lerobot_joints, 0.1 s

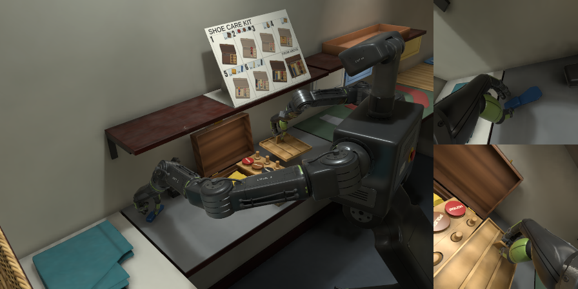R joints 67 57 -68 123 44 -89 67, 473 -248 124, -1 -9 -100, 99 -16 0, 1, tips 16 38 124, 23 55 125, 6 53 124, -10 43 56, -22 42 51. L joints 76 39 -86 60 54 -54 53, 673 342 37, 0 0 -100, -94 -34 0, 26, tips 15 -27 125, 24 -67 125, 6 -68 125, -10 -40 66, -21 -39 60. Torso joints 392. Base. Camera -245 1056 913, 56 -68 -48, -79 -60 -6
{"right_j1.pos": 66.5, "right_j2.pos": 57.3, "right_j3.pos": -68.1, "right_j4.pos": 122.6, "right_j5.pos": 43.7, "right_j6.pos": -89.3, "right_j7.pos": 67.4, "right_grip.pos": 1, "right_thumb_x.pos": 15.7, "right_thumb_y.pos": 38.2, "right_thumb_z.pos": 124.3, "right_index_x.pos": 23.1, "right_index_y.pos": 54.8, "right_index_z.pos": 125.3, "right_middle_x.pos": 5.7, "right_middle_y.pos": 52.8, "right_middle_z.pos": 124.5, "right_ring_x.pos": -10.0, "right_ring_y.pos": 42.8, "right_ring_z.pos": 56.1, "right_little_x.pos": -22.0, "right_little_y.pos": 42.0, "right_little_z.pos": 50.8, "left_j1.pos": 75.7, "left_j2.pos": 39.1, "left_j3.pos": -86.2, "left_j4.pos": 59.7, "left_j5.pos": 53.9, "left_j6.pos": -53.7, "left_j7.pos": 52.9, "left_grip.pos": 27, "left_thumb_x.pos": 14.9, "left_thumb_y.pos": -26.6, "left_thumb_z.pos": 124.7, "left_index_x.pos": 23.9, "left_index_y.pos": -67.5, "left_index_z.pos": 125.3, "left_middle_x.pos": 6.1, "left_middle_y.pos": -67.7, "left_middle_z.pos": 124.7, "left_ring_x.pos": -10.0, "left_ring_y.pos": -40.2, "left_ring_z.pos": 65.7, "left_little_x.pos": -21.1, "left_little_y.pos": -39.2, "left_little_z.pos": 59.9, "t1.pos": 392.1, "forward.pos": 0.0, "left.pos": 0.0, "turn_left.pos": 0.0}

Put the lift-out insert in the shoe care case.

{"right_j1.pos": 67.7, "right_j2.pos": 53.8, "right_j3.pos": -68.0, "right_j4.pos": 120.8, "right_j5.pos": 46.3, "right_j6.pos": -91.1, "right_j7.pos": 65.4, "right_grip.pos": 0, "right_thumb_x.pos": 18.8, "right_thumb_y.pos": 60.7, "right_thumb_z.pos": 115.0, "right_index_x.pos": 20.8, "right_index_y.pos": 43.0, "right_index_z.pos": 120.3, "right_middle_x.pos": 4.8, "right_middle_y.pos": 43.0, "right_middle_z.pos": 119.6, "right_ring_x.pos": -10.1, "right_ring_y.pos": 43.0, "right_ring_z.pos": 56.1, "right_little_x.pos": -21.6, "right_little_y.pos": 42.0, "right_little_z.pos": 50.7, "left_j1.pos": 75.7, "left_j2.pos": 39.1, "left_j3.pos": -86.2, "left_j4.pos": 59.6, "left_j5.pos": 53.9, "left_j6.pos": -53.7, "left_j7.pos": 52.9, "left_grip.pos": 27, "left_thumb_x.pos": 15.0, "left_thumb_y.pos": -26.6, "left_thumb_z.pos": 124.8, "left_index_x.pos": 23.9, "left_index_y.pos": -67.4, "left_index_z.pos": 125.3, "left_middle_x.pos": 6.1, "left_middle_y.pos": -67.6, "left_middle_z.pos": 124.8, "left_ring_x.pos": -10.0, "left_ring_y.pos": -40.2, "left_ring_z.pos": 65.4, "left_little_x.pos": -21.6, "left_little_y.pos": -39.2, "left_little_z.pos": 59.3, "t1.pos": 392.1, "forward.pos": 0.0, "left.pos": 0.0, "turn_left.pos": 0.0}
